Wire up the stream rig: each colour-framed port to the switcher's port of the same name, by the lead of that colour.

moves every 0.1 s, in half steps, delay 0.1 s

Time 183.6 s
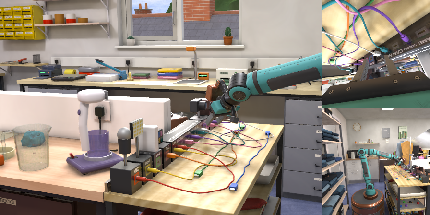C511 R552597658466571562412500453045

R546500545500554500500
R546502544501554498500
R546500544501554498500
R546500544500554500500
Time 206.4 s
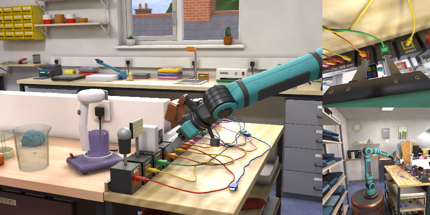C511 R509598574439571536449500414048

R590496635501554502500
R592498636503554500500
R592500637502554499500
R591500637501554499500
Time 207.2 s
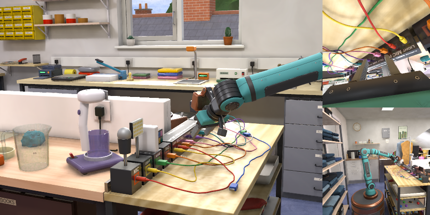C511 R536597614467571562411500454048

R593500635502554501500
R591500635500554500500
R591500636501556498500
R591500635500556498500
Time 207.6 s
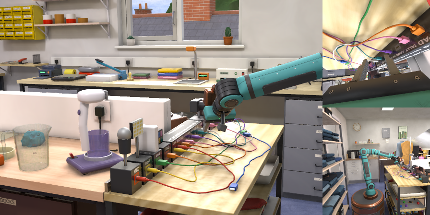C511 R549598635485571569402499480048

R591500635502556498500
R592500633502554498500
R591502634502554498500
R590504632502554498500
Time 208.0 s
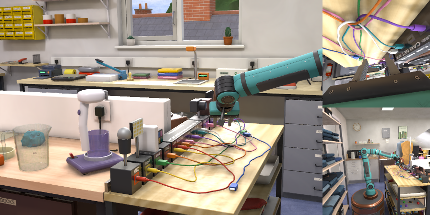C511 R562598655506571570400500508048

R587508629502552500500
R580522619502544500500
R570532604502536499500
R556538581502526499500
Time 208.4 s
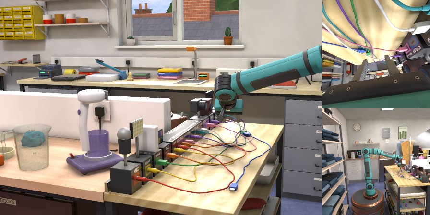C511 R575600674523571566406500533048

R542534559502518499500
R525524535
R514512518
hold
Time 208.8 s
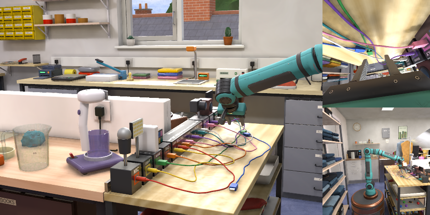C511 R581605683530571564409500542048

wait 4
R499498498
hold
hold
R505500496500492500500
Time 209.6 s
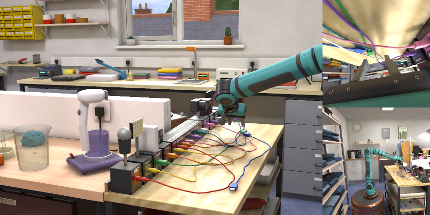C511 R581606684530571564410500543048

R509498491500484500500
R516498486500472500500
R521498482500462500500
R524498480500454500500
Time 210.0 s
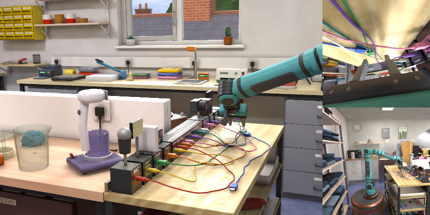C511 R582606683526571566407500537048

R528498478500448500500
R529496476500446500500
R527496474500446502500
R527498474500446502500
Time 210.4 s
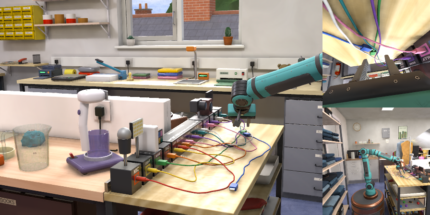C511 R586606680509571570401501513048

R527498474500446502500
R526498474500446500500
R526496474500446500500
R526498476500450500500
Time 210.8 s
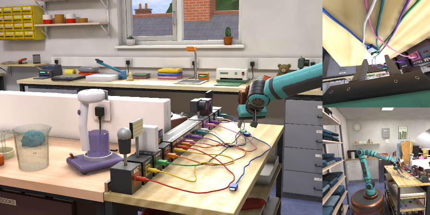C511 R590606676489571570401500484048

R524496477500454502500
R520498481502462501500
R514496486502472501500
R508496491502482501500
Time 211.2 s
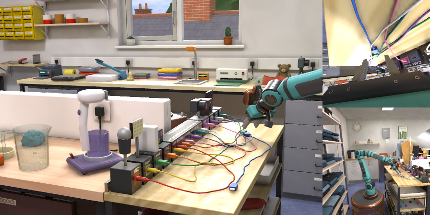C511 R593606673472571564408500460048

hold
hold
hold
hold
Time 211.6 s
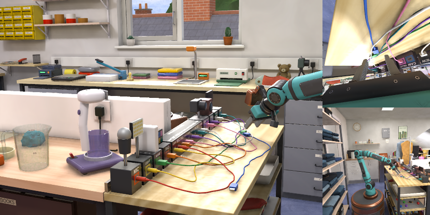C511 R594606672467571563412500453048

hold
R495512509500502500477
R490526519
R483536527500504500500
R482538529500504500500
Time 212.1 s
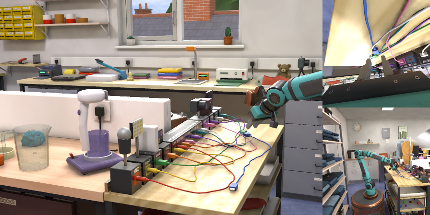C511 R594607673467571563411500454025

R484538526
R490536520
R494528512
R499518506
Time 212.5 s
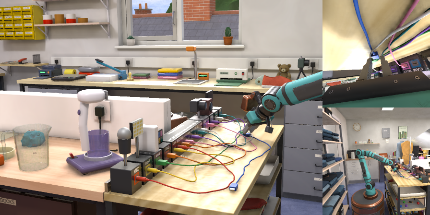C511 R591613677468571563411500455025

R500508500
hold
hold
R501502498500500500475
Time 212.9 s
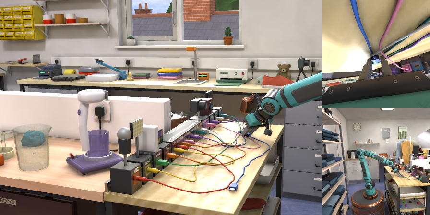C511 R591615678468570563411500455025

hold
hold
hold
hold
hold
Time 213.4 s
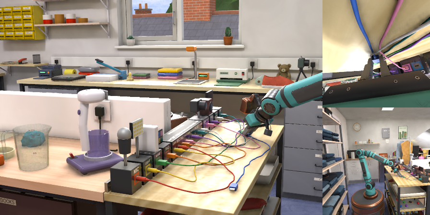C511 R591615678468570564411500455019

R500480496498494499500
R496456491498486499500
R486424488500474500500
R474404486500464500500
R453412489500456500500
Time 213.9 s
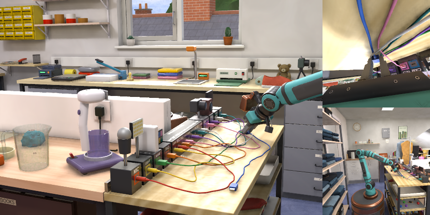C511 R590611677465571561413500450019

R432430495499450502500
R416456501500446503500
R408474505500444503500
R404490505501444501500
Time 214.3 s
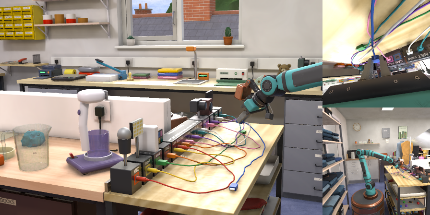C511 R582600676452571551427500431019

R401504507501446501500
R403522510501454502500
R409536511501462502500
R425544511498474501500
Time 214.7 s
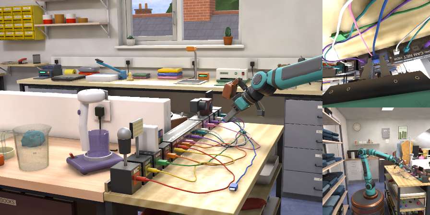C511 R567599677439571536449500414019

R443542512
R462530509500492500500
R478520505
R487510501
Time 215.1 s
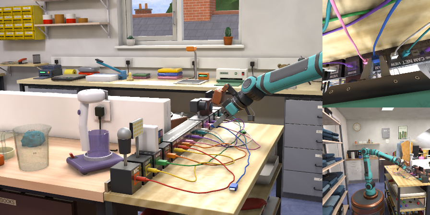C511 R556606679435571528459500409019

hold
R499500498
hold
hold
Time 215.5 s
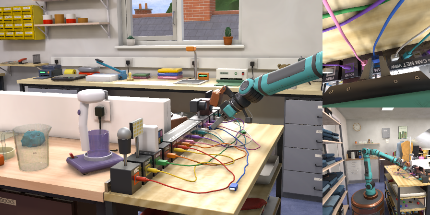C511 R555608680435571528460500408019

R494498502498500496500
R488498503498500494500
R485498505
R486498504498500496500
R487498506
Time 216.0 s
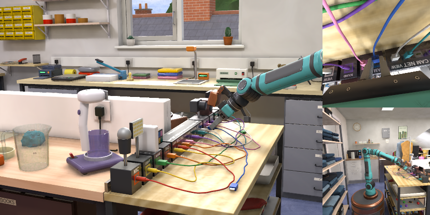C511 R553608680437573528460500408019

R487498506
hold
R494498501
hold
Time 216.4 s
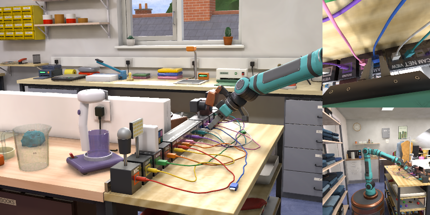C511 R552608681438573527460500408019

hold
R490498502501500502500
R485498505502500504500
R477498508
R474498511
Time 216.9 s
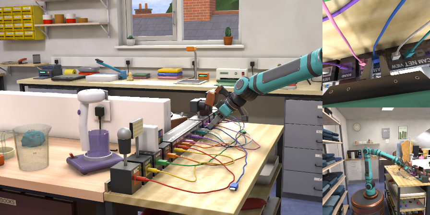C511 R551608681438573527460500408019

R474498511
R481498506
R492498501
R501496497502500504500
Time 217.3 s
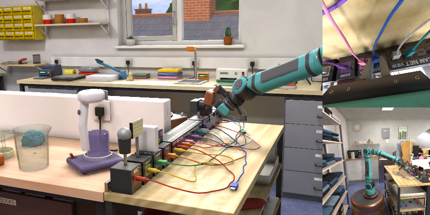C511 R550608682438574527460500408019

R503496497
hold
hold
hold
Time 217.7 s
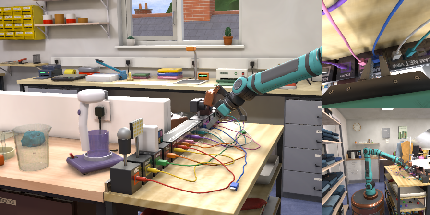C511 R550608682438574527460500408019

R501496497501500502510
R501496497501500502508
hold
hold
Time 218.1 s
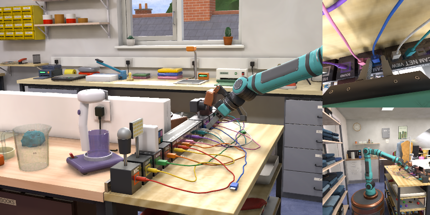C511 R550607682437573527460500408027

hold
hold
R508478494500504500500
R518458492500510500500
R528442490500520500500
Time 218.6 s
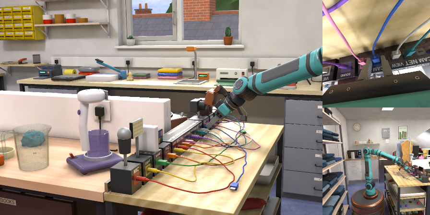C511 R550607682437573527459500409027

R537440490500530500521
R538454495500540500500
R538470498502548499500
R536484502503550501500
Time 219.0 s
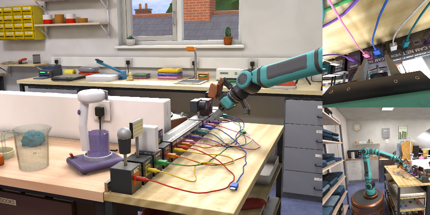C511 R556598680442573537446500416048

R534492501503552501500
R532496502501552502500
R532500503501552501500
R533500504501552501500
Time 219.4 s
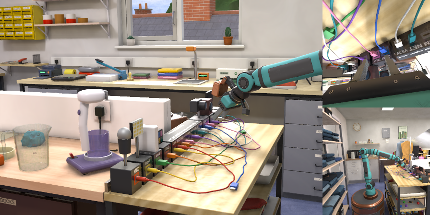C511 R561598681454573551426500433048

R534500503502552501500
R535498503502552501500
R534498502502552501500
R532500504502552501500
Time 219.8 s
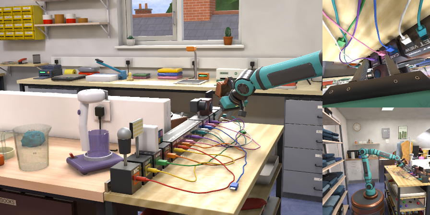C511 R566598681469572562410500455048

R534500502502554501500
R533500502502554501500
R535500502502554499500
R534502502502552498500
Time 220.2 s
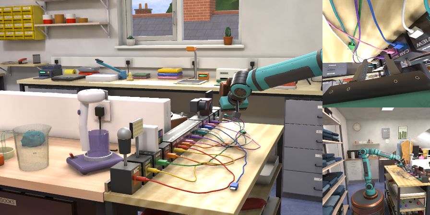C511 R570598682487572568402499482048

R536506501502552498500
R540510501502552500500
R542512501502552500500
R544518502502552500500
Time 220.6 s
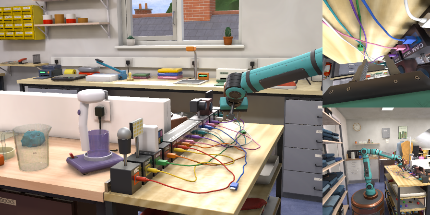C511 R576600682506571570400500509048

R547522502502552500500
R545524501500548500500
R544524501499544498500
R536520500499534498500
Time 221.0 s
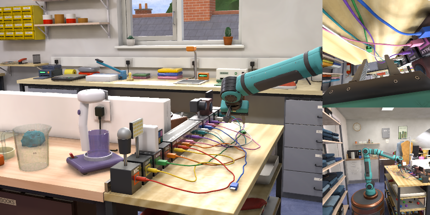C511 R582603683524571566406499535048

R528516500501526497500
R517508499502516499500
hold
R504500498500504500500
